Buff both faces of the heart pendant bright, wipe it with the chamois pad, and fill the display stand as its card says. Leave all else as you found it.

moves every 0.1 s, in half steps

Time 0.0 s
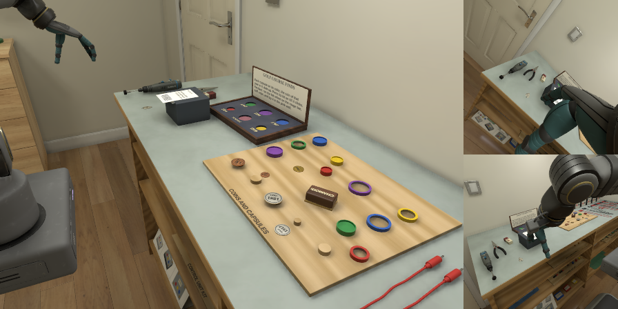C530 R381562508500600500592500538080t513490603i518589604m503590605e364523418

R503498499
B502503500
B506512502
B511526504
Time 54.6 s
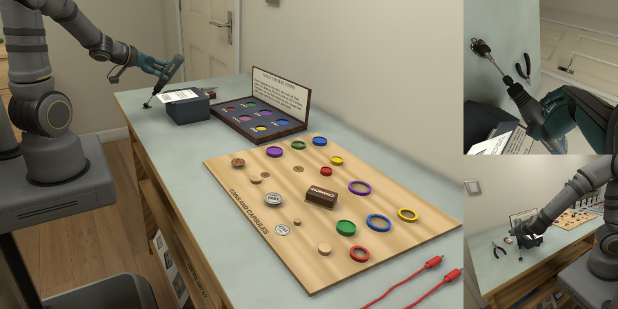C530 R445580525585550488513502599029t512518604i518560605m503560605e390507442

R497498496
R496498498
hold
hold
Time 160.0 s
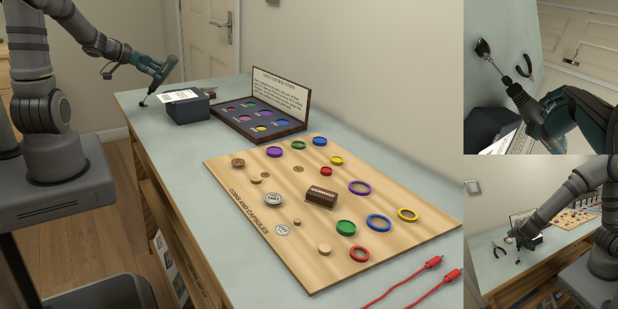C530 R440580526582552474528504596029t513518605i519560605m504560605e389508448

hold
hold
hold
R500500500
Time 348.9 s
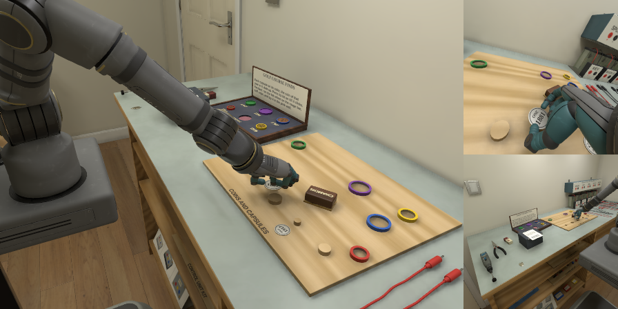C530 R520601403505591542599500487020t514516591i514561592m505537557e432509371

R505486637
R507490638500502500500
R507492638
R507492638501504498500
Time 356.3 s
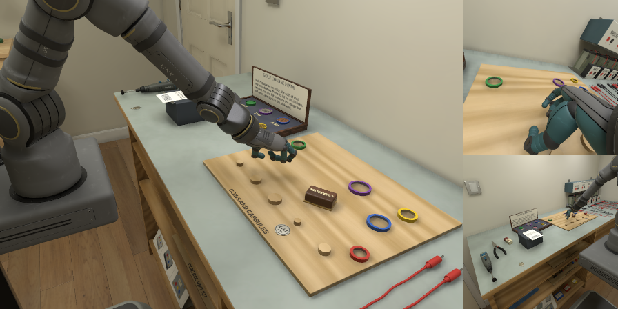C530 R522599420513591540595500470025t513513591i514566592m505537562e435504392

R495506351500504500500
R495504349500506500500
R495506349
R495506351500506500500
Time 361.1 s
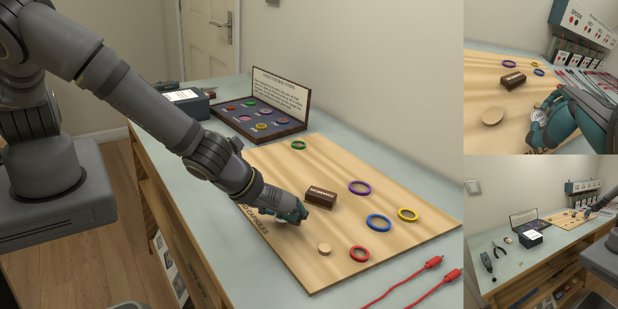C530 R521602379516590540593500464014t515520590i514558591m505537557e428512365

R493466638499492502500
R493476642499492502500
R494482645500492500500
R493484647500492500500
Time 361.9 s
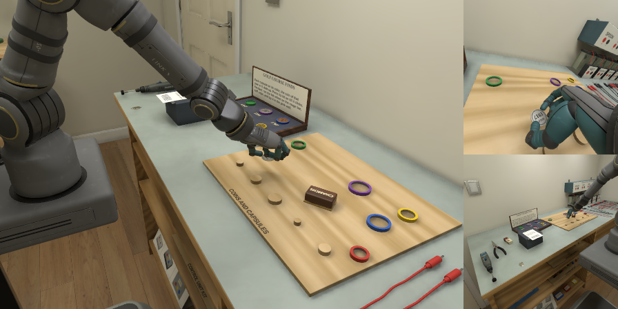C530 R519597422512591540595500470014t515520590i514558591m505537557e432501394

R492492648500494500500
R491492650500494500500
R492494648500494500500
R492496644500494500500
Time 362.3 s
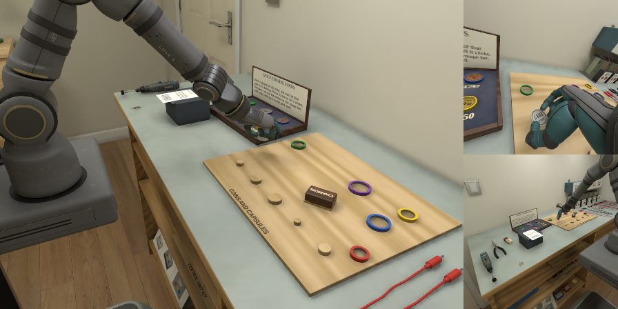C530 R517596447511591541596501473014t515520590i514558591m505537557e431502413

R493496638501494498500e459534642
R493494638501494498500e447548647
R493492642501494498500
R492492648499494497500
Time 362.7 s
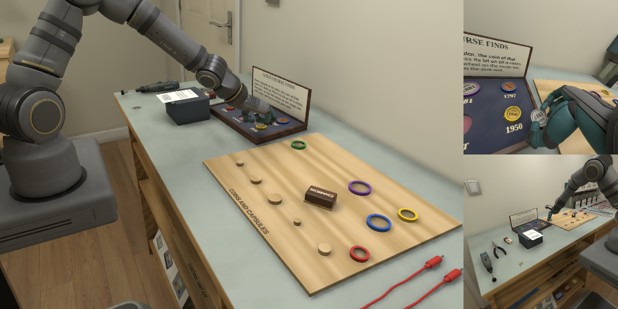C530 R516596469509591541597501476014t515520590i514558591m505537557e424508436

R491494650499494497500
R492498648499494497500
R493500647501492498500t499502500
R491504646501492498500i501496499
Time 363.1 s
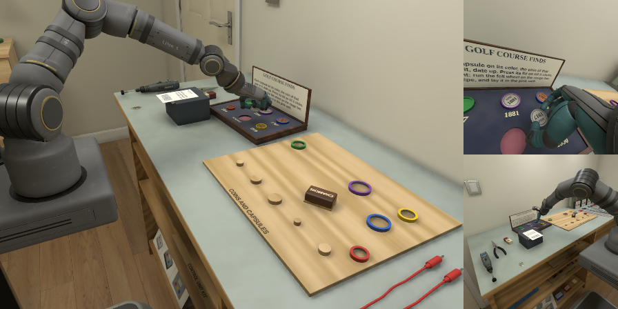C530 R515596493508591541598500480014t514520591i514558591m505537557e416522453

R492506644500492500500t500503499i501495498m500500499
R492512637500492500500t500504499m500501498
R493516626500490500500
R495520597503490499500
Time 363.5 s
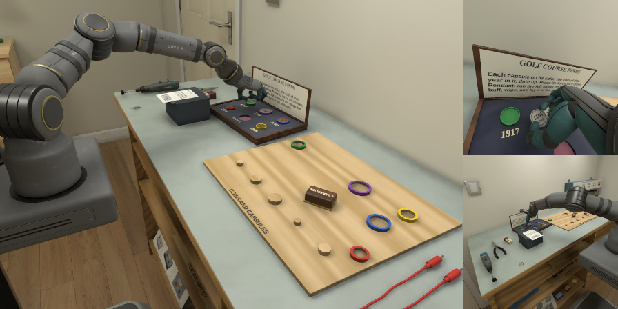C530 R514597512507591541599500484015t514520591i515557591m505537556e416536461

R496520566503492499500m500500499
R499514536
Ri500496499
Rt500502499
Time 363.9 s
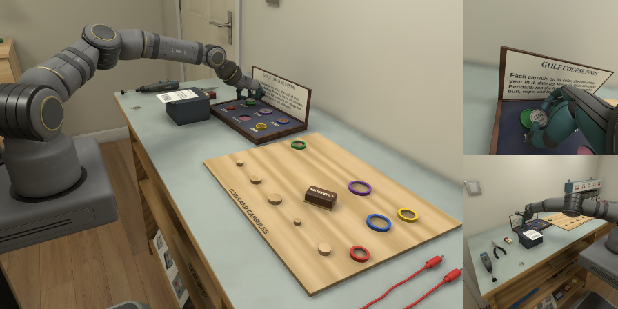C530 R513600521505591542599500487015t514520591i514557591m505537555e419542462

Ri500497499m500500501
Rm500500502
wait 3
R502498496
R501496494
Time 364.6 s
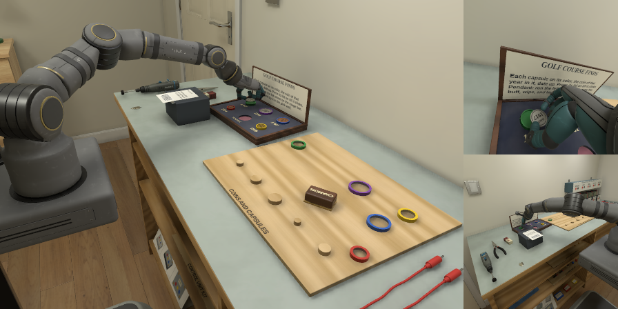C530 R513600521506590542599500487015t514520591i514557592m505537557e419542462

hold
hold
R501500498
hold
hold
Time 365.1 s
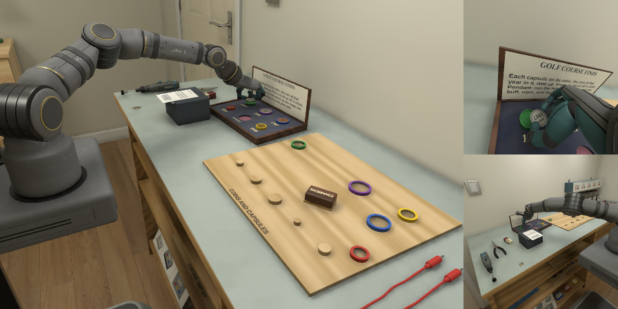C530 R513600521506590542599500487015t514520591i514557592m505537557e419542462

R500506513
R497514526
R499518527
R503516515
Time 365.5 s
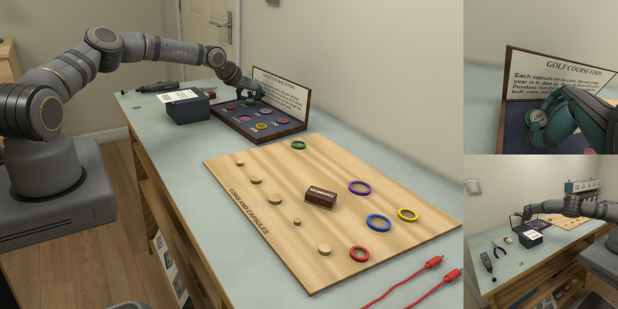C530 R513601524506591542599500487015t514520591i514557592m505537557e420545462

R504510505
R505508498
hold
R504502497i500498500
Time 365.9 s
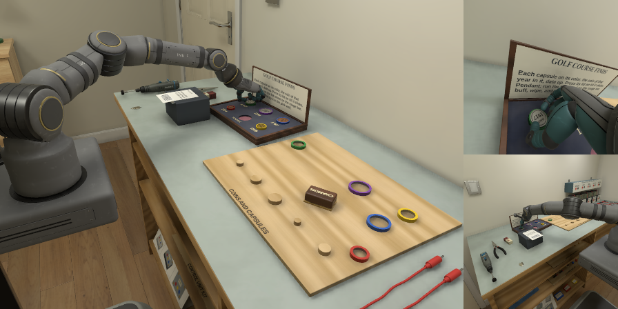C530 R514603525506591542599500487015t514520591i514557592m505537557e421547462

Rt500501500i500499500
Rt500499500i500501500
Rt500498500
Rt500497500i500502499
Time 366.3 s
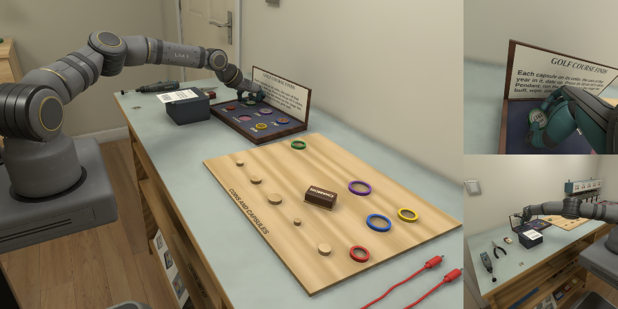C530 R514603525506590542599500487015t515519591i514558592m505537557e421547462

Rt499496500i499503500
hold
R501500498i500502500
Rt499498501
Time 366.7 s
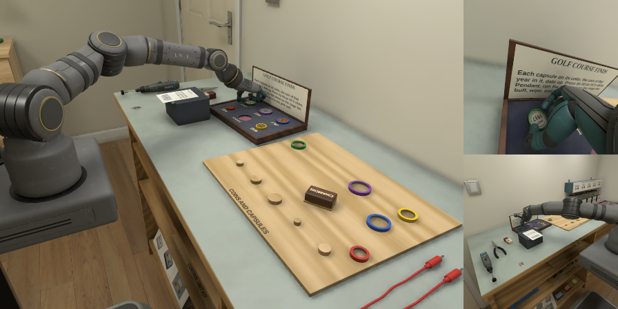C530 R514603525506590542599500487020t514516591i514560592m505537557e421547462

R501496498
R501492498
hold
Rt500501499m500499503
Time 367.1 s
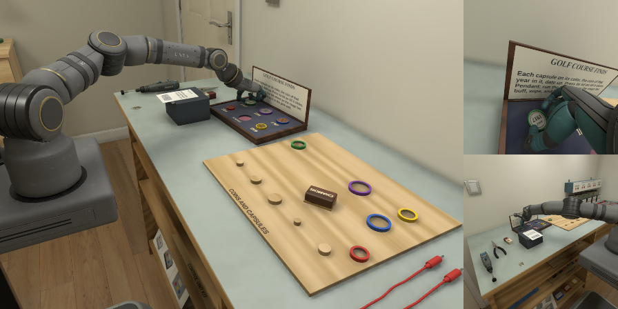C530 R514603525505591542599500487022t513515591i514561591m505537557e421546462

Rt500502499m500499504
Rm500500504
Rm500500503
Rt500501500
R501494498
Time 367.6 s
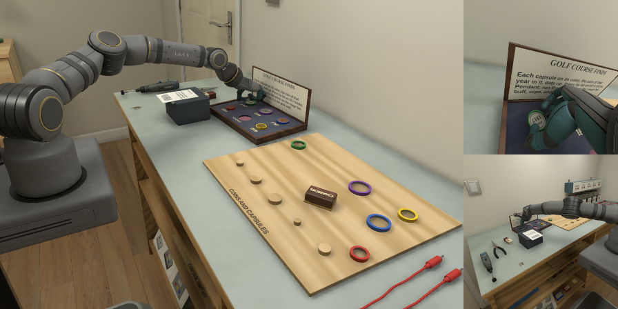C530 R514602525506590542599500487019t514517590i514561591m505537562e421546462

R501486498m500500501
R508474477500502500500t499495500i499506500
R520466438500506500500t498492500i499508500e487462495
R532464399500512500500
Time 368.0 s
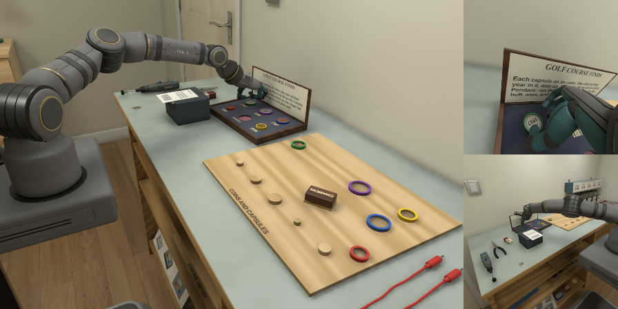C530 R514600524506590542599500487023t513515591i514564591m505536562e421544462

R541470374500514500500t500496500
R544480365499516502500
R544488360499514502500i500501500
R546490357500514500500
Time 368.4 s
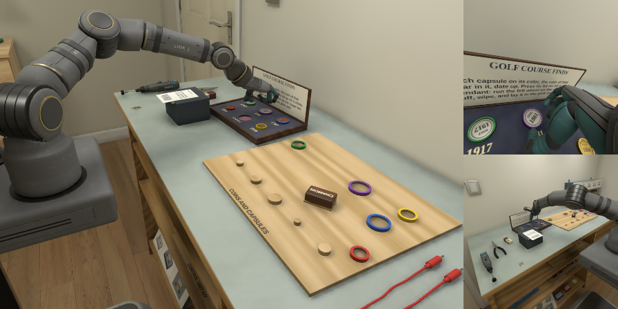C530 R522595502509590542598500478031t512509591i513569591m505536562e420534458

R546492357500512500500e529446459
R546494357500512500500
R547496359500510500500
R547496359500510500500
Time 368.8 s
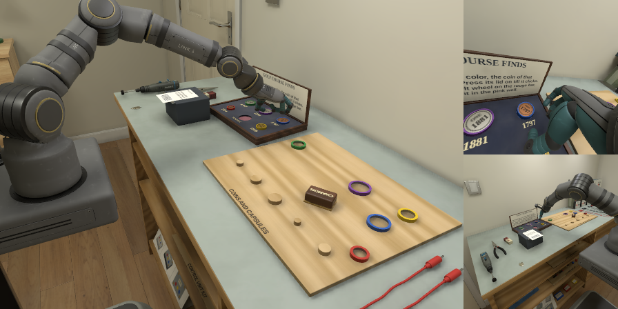C530 R528595482511590541596500473031t513509591i513569591m505536562e426525451

R547498359499510502500
R545498358499510502500
R545498358500510500500e548476442
R545500358500510500500e549482440
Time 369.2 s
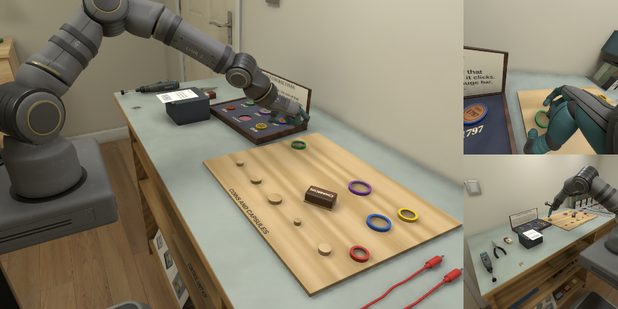C530 R536594457514590540594500467031t513509591i513570591m505536562e434519441

R547500359500510500500
R547502359500510500500
R547502359498510499500
R545502358498510499500
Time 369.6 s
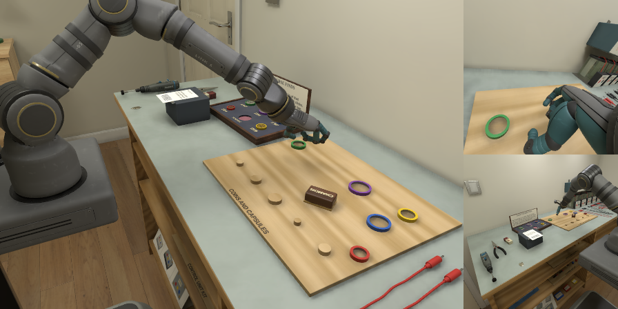C530 R544595435516590539593500462031t513509591i513570591m505536562e442518431

R547502359500512500500
R545504358500512500500
R546506361500512500500e550532450
R546506361500512500500e549538447
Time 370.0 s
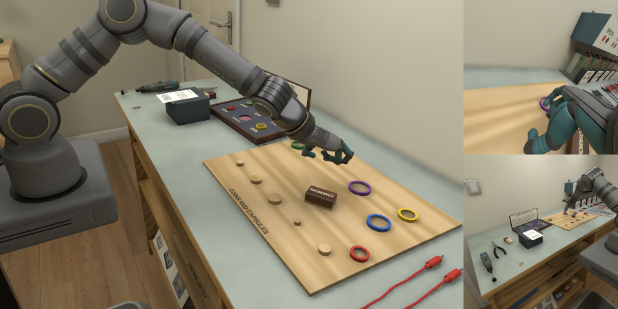C530 R551595413518591538590500456031t513509591i513570591m505536562e449520422

R546508361500512500500e550544445
R544510360500512500500e549550440
R544512360500514500500
R542514368500516500500
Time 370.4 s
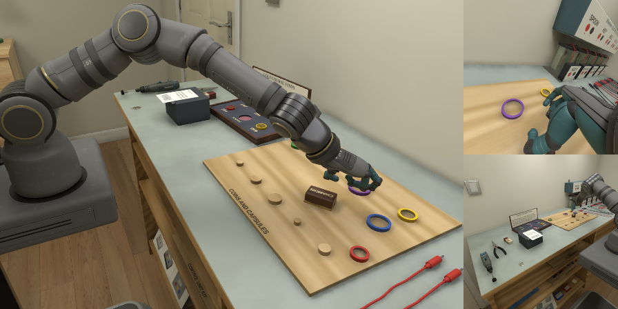C530 R559597391520591537587501450031t513509591i513570591m505536562e457528413

R540516381500520500500
R532518404499520497500
R521518432499516497500
R512516461499510497500
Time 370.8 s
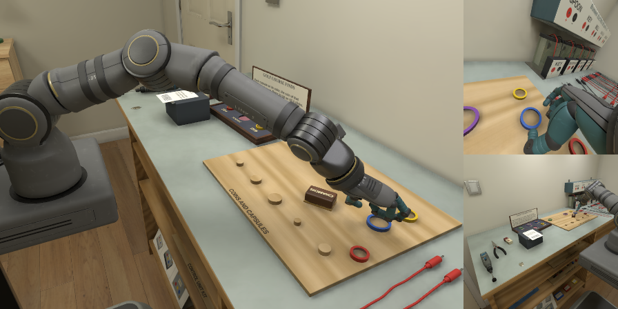C530 R564600374524591535581500442031t513509591i513570591m505537562e463537405

hold
hold
hold
hold
hold
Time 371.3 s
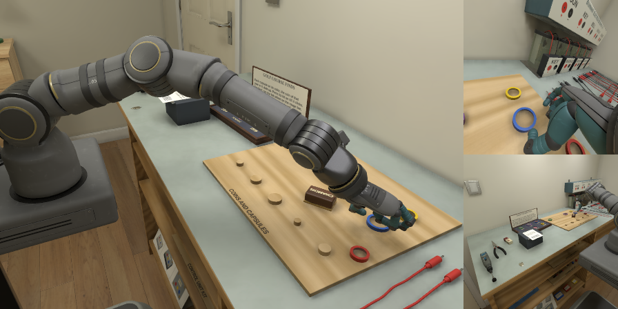C530 R565601371526591534580500440031t513509591i513570591m505537562e463539403

hold
hold
R499500502
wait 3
R512506520
R522514535500502500500
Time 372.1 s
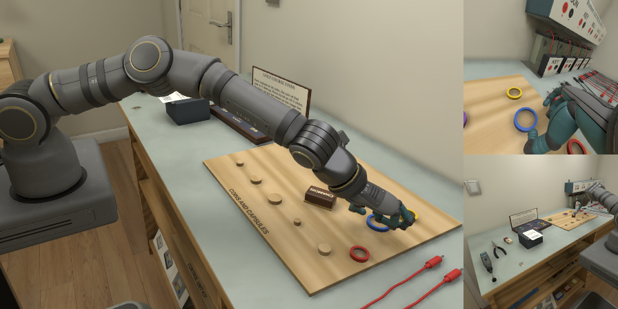C530 R565601372526590534580500440031t513509591i513570591m505537562e463539404

R522522535
R514526521
R505520507
R501514503
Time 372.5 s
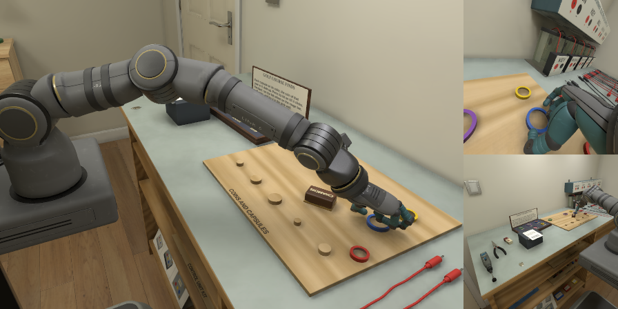C530 R568605376526591534580500440031t513509591i513570591m505537562e464542405

R500506500
hold
hold
Rt500502500i500497500
Rt501505500i501495500
